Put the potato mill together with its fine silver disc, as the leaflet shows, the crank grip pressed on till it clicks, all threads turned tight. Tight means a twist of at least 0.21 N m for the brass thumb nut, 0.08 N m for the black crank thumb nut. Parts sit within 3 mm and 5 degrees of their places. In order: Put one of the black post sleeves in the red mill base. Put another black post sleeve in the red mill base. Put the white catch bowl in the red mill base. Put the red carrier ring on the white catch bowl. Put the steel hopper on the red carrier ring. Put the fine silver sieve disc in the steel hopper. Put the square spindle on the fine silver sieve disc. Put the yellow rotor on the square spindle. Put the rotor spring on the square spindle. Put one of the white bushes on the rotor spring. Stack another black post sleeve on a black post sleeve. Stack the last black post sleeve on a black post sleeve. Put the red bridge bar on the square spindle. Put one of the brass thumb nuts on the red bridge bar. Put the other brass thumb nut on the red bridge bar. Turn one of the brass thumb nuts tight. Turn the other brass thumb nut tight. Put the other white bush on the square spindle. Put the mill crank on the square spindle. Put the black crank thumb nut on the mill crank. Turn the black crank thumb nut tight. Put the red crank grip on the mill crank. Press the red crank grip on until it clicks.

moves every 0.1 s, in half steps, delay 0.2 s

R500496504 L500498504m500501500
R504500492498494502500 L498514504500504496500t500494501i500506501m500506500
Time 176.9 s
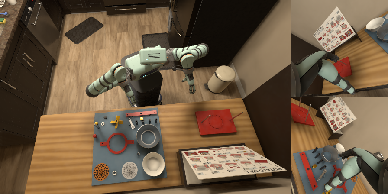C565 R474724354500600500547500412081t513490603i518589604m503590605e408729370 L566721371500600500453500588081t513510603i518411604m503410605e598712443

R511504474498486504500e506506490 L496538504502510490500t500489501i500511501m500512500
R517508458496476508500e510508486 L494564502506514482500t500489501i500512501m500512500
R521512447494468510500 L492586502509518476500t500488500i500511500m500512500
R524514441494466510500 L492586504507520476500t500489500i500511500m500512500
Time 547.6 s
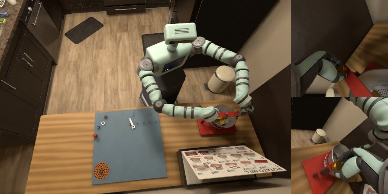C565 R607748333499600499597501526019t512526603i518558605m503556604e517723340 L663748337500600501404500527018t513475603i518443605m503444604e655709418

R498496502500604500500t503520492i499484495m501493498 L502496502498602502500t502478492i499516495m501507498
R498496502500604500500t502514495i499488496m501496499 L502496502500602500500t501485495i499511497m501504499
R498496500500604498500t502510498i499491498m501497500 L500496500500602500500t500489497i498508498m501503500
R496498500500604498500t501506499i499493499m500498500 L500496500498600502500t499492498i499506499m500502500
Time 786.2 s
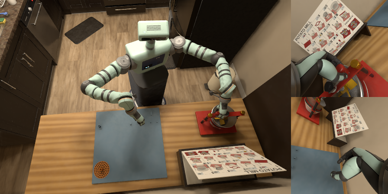C565 R487729315488599492576504435018t513518604i513560605m505537562e410706363 L617744333500600500493500600018t513478605i518446606m504448606e625718427

Lt501487497i500508498m500502498
Lt502481494i500511496m500503497
L500494504t501484495i500509497
L502492506498502500500t501486496
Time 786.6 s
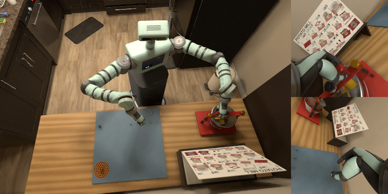C565 R487729315488599492576504435018t513518604i513560605m505537562e410706363 L617744333500600500493500600015t513475604i518447605m504448605e625718427

L504490506t501487496m500505498
L506488506500504500500
L506490506
L502494504
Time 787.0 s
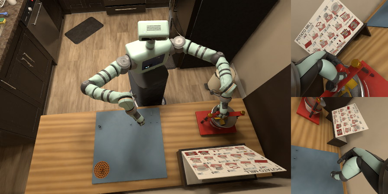C565 R487729315488599492576504435018t513518604i513560605m505537562e410706363 L618742334500600500495500600015t513475604i518447605m503448605e625718428

hold
hold
hold
L498498504500498500500
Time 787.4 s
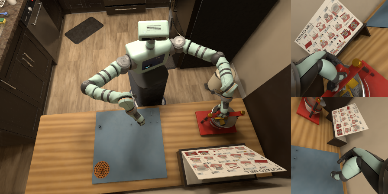C565 R487729315488599492576504435018t513518604i513560605m505537562e410706363 L618742334500600500495500600015t513475604i518447605m503448605e625718428

L498500504500496500500
L500502502500496500500
L500502502500496500500
hold
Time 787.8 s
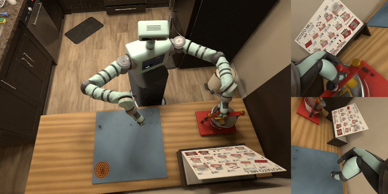C565 R487729315488599492576504435018t513518604i513560605m505537562e410706363 L618742334500600500493500600015t513475604i519447605m503448605e625718428

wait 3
Lt501493498i499505499m500502499
Lt499500500i500501500m500501500
Lt500501500i500499500m500499500
Lt500501500i500498500m500498500
Lt500501500i500498500m500497500
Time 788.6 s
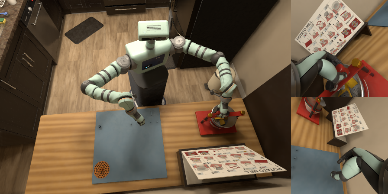C565 R487729315488599492576504435018t513518604i513560605m505537562e410706363 L618743334500600500492500600018t512477605i518446605m503447605e625718428

Lt500502500i500497500m500497500
Lt500508500i500492500m500491500
Lt500512500i500488500m500487500
hold
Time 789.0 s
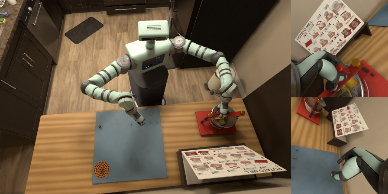C565 R487729315488599492576504435018t513518604i513560605m505537562e410706363 L618743334500600500492500600028t512481605i518440606m503441605e625718428

Li499494500
hold
hold
hold
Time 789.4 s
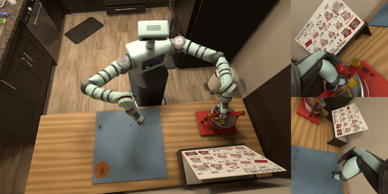C565 R487729315488599492576504435018t513518604i513560605m505537562e410706363 L618743334500600500492500600045t512490605i518432606m503432605e625718428

hold
L500484504
L500464504
L498446506
L498434514
L497432532
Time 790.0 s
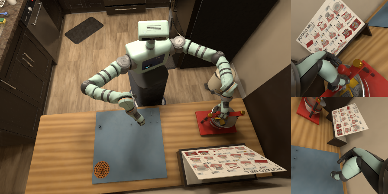C565 R487729315488599492576504435018t513518604i513560605m505537562e410706363 L618738334500600500492500600045t512490605i517432606m503432605e624715428

L495440554
L494450564
L497458558
L497472542e511482528
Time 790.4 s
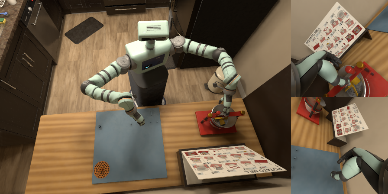C565 R487729315488599492576504435018t513518604i513560605m505537562e410706363 L617725342500600500492500600045t512490605i517432606m503432605e627709434

L497488520
hold
L500498500
hold
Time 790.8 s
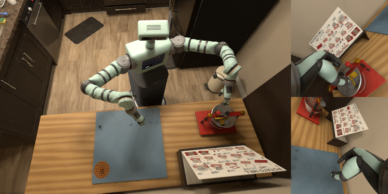C565 R487729315488599492576504435018t513518604i513560605m505537562e410706363 L617720349500600500492500600045t512490605i517432606m503432605e629706439

hold
hold
hold
hold
